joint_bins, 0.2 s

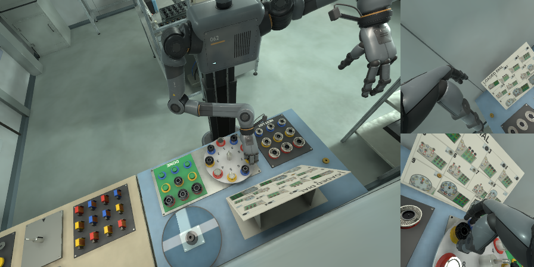R joints 10 17 -59 105 -18 -83 73, 451 -8 53, 0 0 -100, 99 -16 0, 52, tips 16 13 123, 27 80 125, 6 81 125, -13 40 66. L joints 70 99 -41 112 -87 78 -144, 501 253 491, 0 0 -100, -100 0 0, 96, tips 17 13 122, 29 -106 123, 6 -107 125, -13 -40 67. Torso joints 848. Base. Camera 829 -240 932, -55 2 -83, 24 96 -14

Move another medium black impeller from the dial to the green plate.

128 128 127 125 127 132 129 114 128 130 128 128 126 128 128 126 128 128 128 128 128 128 128 128 128 128 128 255 128 128 128 128 128 128 128 128 128 128 128 128 128 128 128 128
